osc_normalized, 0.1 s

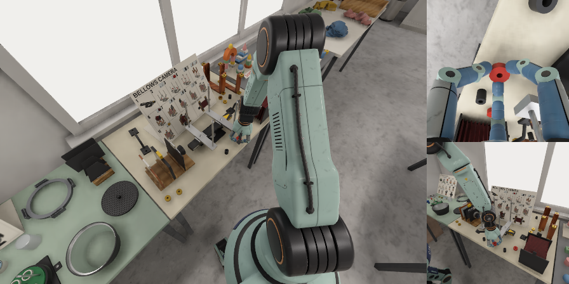R 438 -182 32, 8 -1 -100, 96 28 7, 23, tips 0 -18 146, 18 10 146, -18 10 146. Base. Camera 34 177 771, 50 -26 -83, -46 -89 0

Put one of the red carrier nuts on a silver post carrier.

[0.001, 0.004, 0.154, 0.000, 0.000, 0.000, 0.88, 0.000, 0.000, 0.000, 0.000, 0.000, 0.000, 0.000, 0.000, 0.000, 0.000, 0.000, 0.000]
